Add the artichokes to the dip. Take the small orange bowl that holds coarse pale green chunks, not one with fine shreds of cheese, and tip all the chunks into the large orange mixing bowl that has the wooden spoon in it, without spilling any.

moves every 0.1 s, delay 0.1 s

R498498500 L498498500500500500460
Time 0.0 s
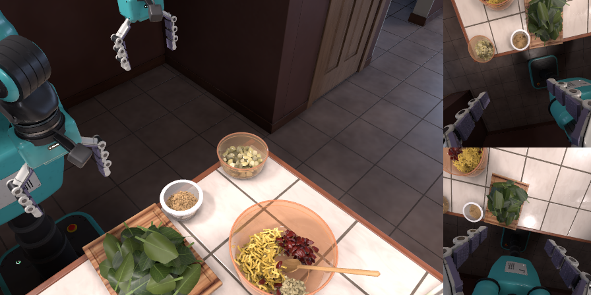C547 R434633342500600500428500430116e332569376 L456621431500600500429500430116e351560452

L501501501499500499460
L505504503498500498460
L513513507495500497460
L523521512492499495460
L533531517489499492465
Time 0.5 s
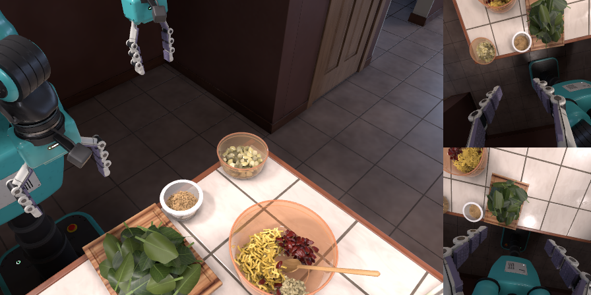C547 R434633342500600500428500430116e332569376 L462627434504600493429498430037e352560451

L541537520487499490500
L545541522486499489500
L546543522486499489500
L546543522485499489500
L546543522485499488500
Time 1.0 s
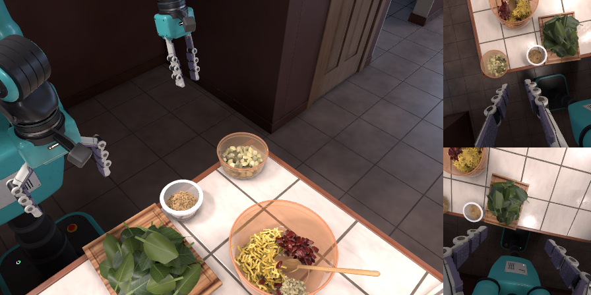C547 R434633342500600500428500430116e332569376 L480644443518595475429495430035e364560451

L546543522485498488500
L546544521486498489500
L545544520486498489500
L545545519486499489500
L544546519485499489500
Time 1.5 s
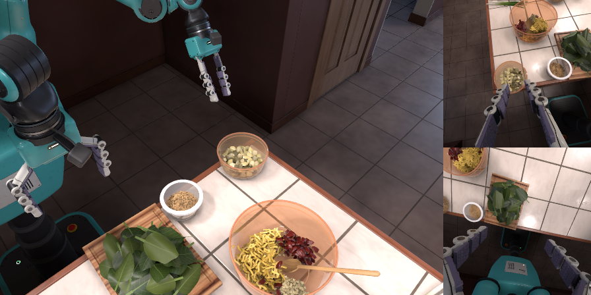C547 R434633342500600500428500430116e332569376 L500664453535583456430492429035e388565458

L544547518485499489500
L543548515485498489500
L541548512486498489500
R498499500 L534545507487499490500
L527540502489499492500
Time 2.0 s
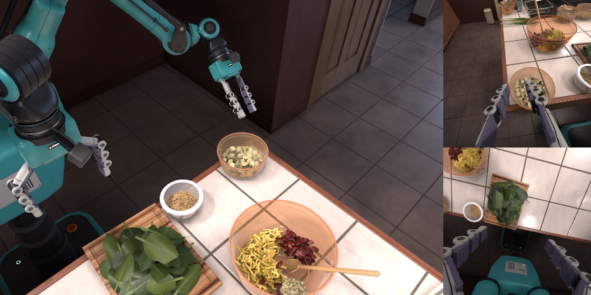C547 R435633342500600500428500430116e332569376 L520688460549562439429488431035e414582471

L517531499492499494500
L509521497495499496500
L503511497
L500504498499500499500
hold
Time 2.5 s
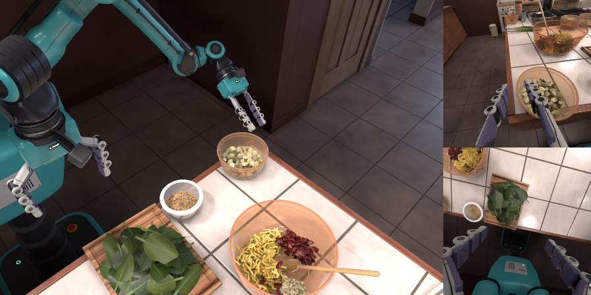C547 R434633342500600500428500430116e332569376 L524696459553555436429487431035e423592475

hold
hold
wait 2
L498496500
L498495500
hold
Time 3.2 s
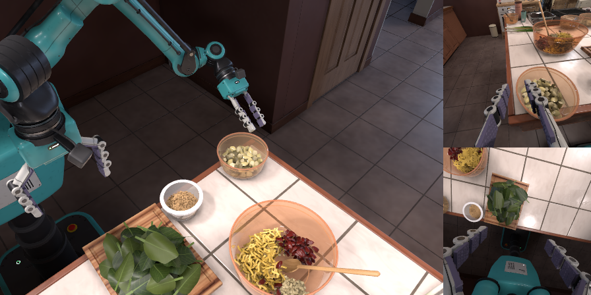C547 R434633342500600500428500430116e332569376 L524695459553556436429487431035e423592475

hold
hold
L500504498
L502512495
L505523490
L506530487
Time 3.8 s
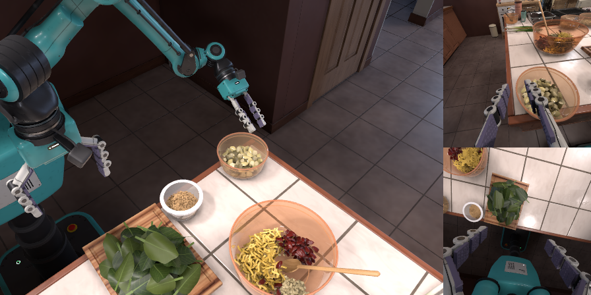C547 R434633342500600500428500430116e332569376 L525698458553555436429487431035e425595475

L506531485
L505528486
L503520490
L501513494
L500506497
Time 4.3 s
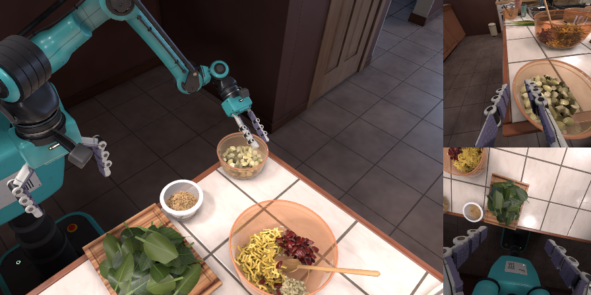C547 R434633342500600500428500430116e332569376 L528711452553555436429487431035e432604474

hold
hold
hold
L499497500500500500465
hold
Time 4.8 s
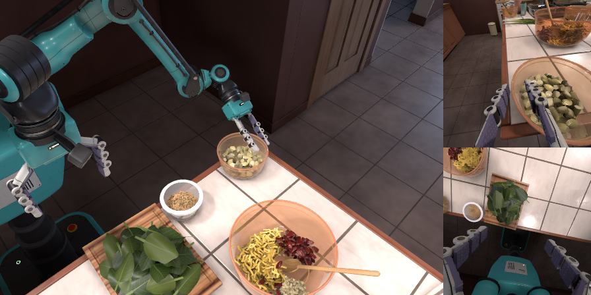C547 R434633342500600500428500430116e332569376 L528712452553556436429487431029e432604474

hold
L498498500
hold
hold
hold
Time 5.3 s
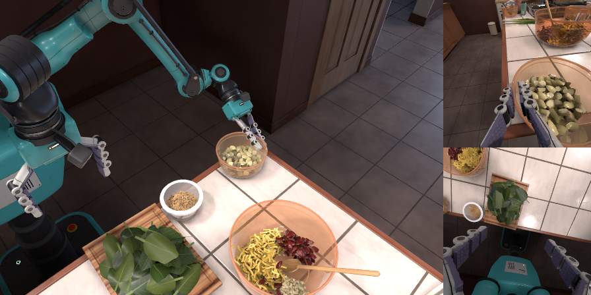C547 R434633342500600500428500430116e332569376 L528712452553556436429487431008e432604473

L499494500
L499488500
L499476499
L500464497499499500500
L503452492
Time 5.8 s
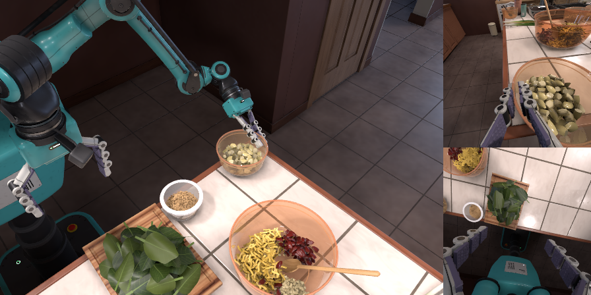C547 R435633343500600500428500430116e332569376 L529706452553556436429488431008e429600472

L509445485499498500500
L516445475500497500500
L523450466
L529459457499497499500
L533466452499497499500
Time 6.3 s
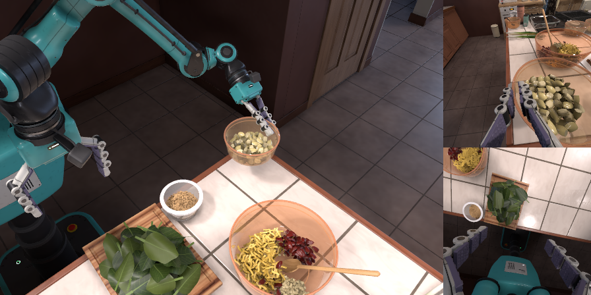C547 R434633342500600500428500430116e332569376 L537685441555556438431488428008e423588464

L535472450502497497500
L536475449505497495500
L536477448509498492500
L536478448511498490500
L535479449514498488500
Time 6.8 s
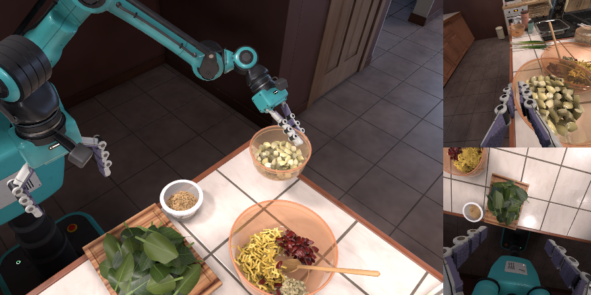C547 R434633342500600500428500430116e332569376 L554675419561558446433500425008e424588452

L534479451515497488500
L529482456514498488500
L523485463512498489500
L516489474508499492500
L510492484505499495500
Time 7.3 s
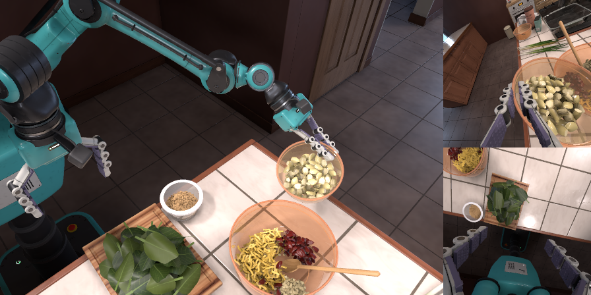C547 R434633342500600500428500430116e332569376 L568668401571557460438526426008e426591441

L504495493503500497500
hold
hold
L498497500
hold
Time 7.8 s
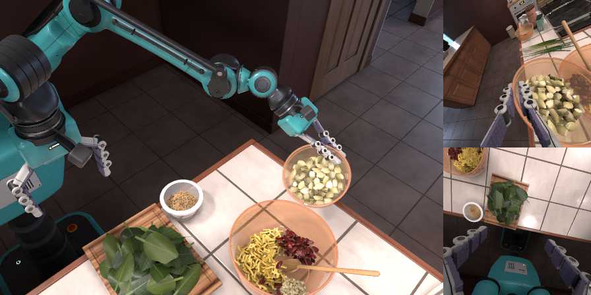C547 R434633342500600500428500430116e332569376 L569668400573557461438529427008e426592440

hold
L498497500
L497495498501500499500
L496493496504499497500
L494490492509499494500
L492488488514499491500
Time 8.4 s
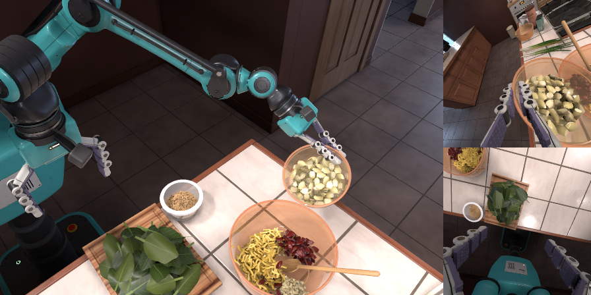C547 R435633343500600500428500430116e332569376 L569667399574556464440534428008e425591438

L490487485517499489500
L490487483518499488500
L489487481519499488500
L489487480519499488500
L486488479519499488500
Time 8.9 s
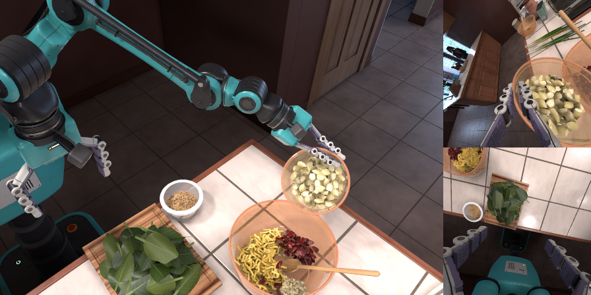C547 R434633342500600500428500430116e332569376 L566663392583552479447560439008e420587432

L484489479518500487500
L483490479518500487500
L483490479518500486500
L483492479518500487500
L483493479517500487500
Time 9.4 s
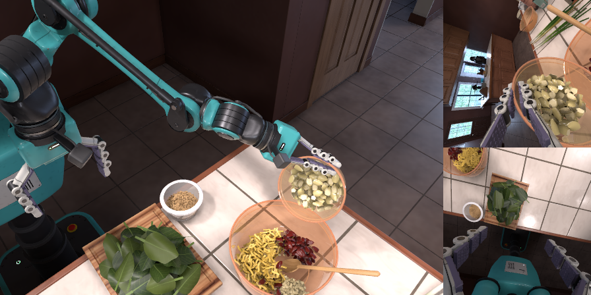C547 R434633342500600500428500430116e332569376 L560659382592538494462585462008e417587424

L483494479516500488500
L483495480516500488500
L483495480516500488500
L483496480516500488500
L483496479515500488500
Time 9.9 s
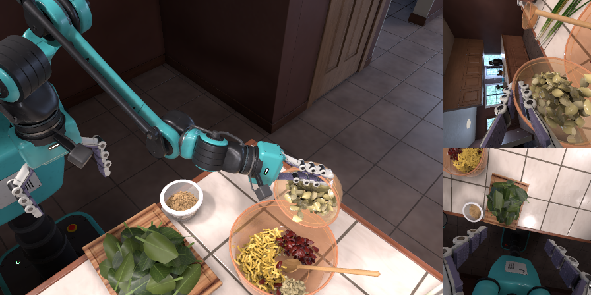C547 R434633342500600500428500430116e332569376 L554658373597524501476596483008e416590416

L483496479515500489500
L483497479515500489500
L483498479515500489500
L483499479515500488500
L483499478516500488500
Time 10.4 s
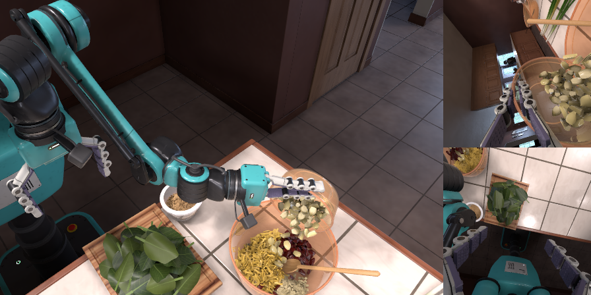C547 R434633342500600500428500430116e332569376 L548658364600508505492599506008e416595409

L482499478516500488500
L482498478516500489500
L481498477516500488500
L481497477517500488500
L481497476517500487500
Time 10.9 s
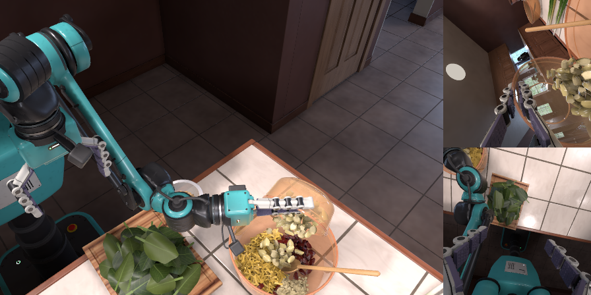C547 R434633342500600500428500430116e332569376 L540659353599488504510594533007e417603401

L481497476518500487500
L482498476518500487500
L482498478517500487500
L486498484513500489500
L490498489509500492500
